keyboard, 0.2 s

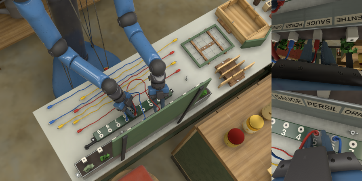R 73 1568 506, 55 77 -33, -51 0 -86, 26. L 196 1471 498, 10 77 -64, 99 0 16, 26. Base. Camera 1620, 5 93 37, 100 -6 0

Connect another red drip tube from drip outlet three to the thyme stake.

R> a5 r5 w2 L> a1 r5 w6
